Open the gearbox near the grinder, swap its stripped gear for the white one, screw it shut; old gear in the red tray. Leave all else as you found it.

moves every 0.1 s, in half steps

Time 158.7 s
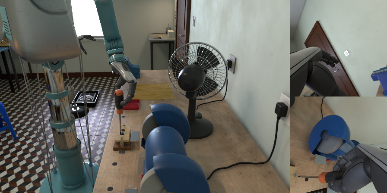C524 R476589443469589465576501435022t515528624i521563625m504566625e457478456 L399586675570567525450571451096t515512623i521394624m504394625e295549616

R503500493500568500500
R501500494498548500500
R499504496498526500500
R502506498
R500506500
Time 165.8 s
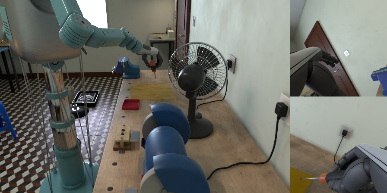C524 R509585535517590540599484493021t514528624i521563625m504566625e439529457 L399586675570567525450571451096t515512623i521394624m504394625e295549616

R518558458526528497500
R516560458526528497500
R514560460526526497500
R515560464526526497500
R514558469525528495500
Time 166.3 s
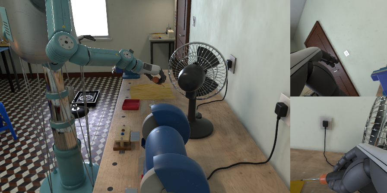C524 R514601525531577555593487465021t514528624i521563625m504566625e421544465 L399586675570567525450571451096t515512623i521394624m504394625e295549616

R510556471525528495500t503520494
R507552474528526496500
R508546478528526496500
R505540483527526494500
R502536487525526495500
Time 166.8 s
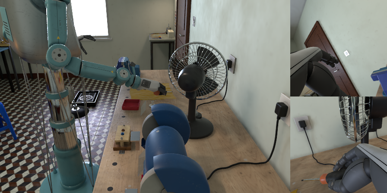C524 R516613519549560563581495442021t514528624i521563625m504566625e410557484 L399586675570567525450571451096t515512623i521394624m504394625e295549616

R501536494522520496500
R500536498516514497500
R500540498508508498500
R500540498
R500524500500502500500
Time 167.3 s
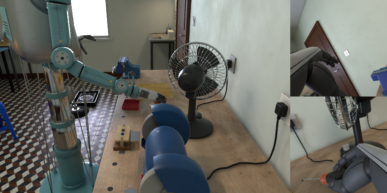C524 R517622519555553564575500434021t514528624i521563625m504566625e410562499 L399586675570567525450571451096t515512623i521394624m504394625e295549616

hold
Rt504520494
hold
R500502498
R502514500
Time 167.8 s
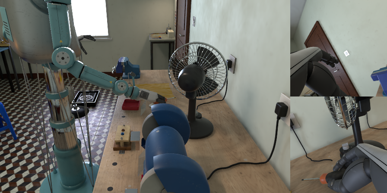C524 R517624519556554563575500434021t515528624i521563625m504566625e410562500 L399586675570567525450571451096t515512623i521394624m504394625e295549616

R502528500
R500536500
R500538500
R500534500
R500530500
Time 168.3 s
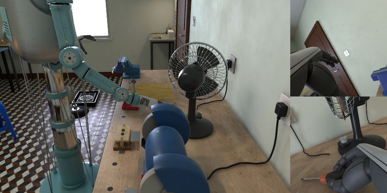C524 R517633519556553564575500434021t515528624i521563625m504566625e417563505 L399586675570567525450571451096t515512623i521394624m504394625e295549616

R498526500
R500520500
R500512500
hold
hold
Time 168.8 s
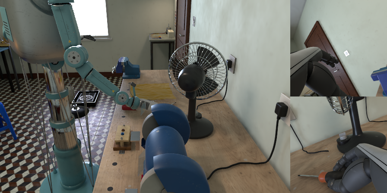C524 R517637519556553564575500434022t515528624i521563625m504566625e421563508 L399586675570567525450571451096t515512623i521394624m504394625e295549616

hold
Rt501510497i500494498m500497499
R500500500t499500500i500499500m500499500
Rt500499500i500501500m500501500
Rt500499500i500502500m500502500
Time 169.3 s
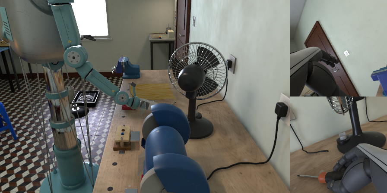C524 R517637519556553563575500434025t515525625i521564625m504567625e421563508 L399586675570567525450571451096t515512623i521394624m504394625e295549616

Rt501499500i500503500m500503500
Rt501498500i500503500m500503500
Rt501492500i500509500m500508500
Rt500490500i500512500m500510500
Rm500507500
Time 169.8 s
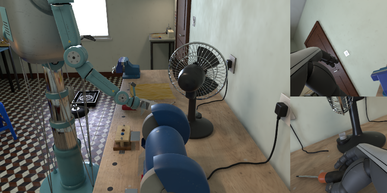C524 R517637519556553563575500434043t515518625i521575625m504577625e421563508 L399586675570567525450571451096t515512623i521394624m504394625e295549616

hold
hold
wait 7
R500494500
R500482500
R497472495
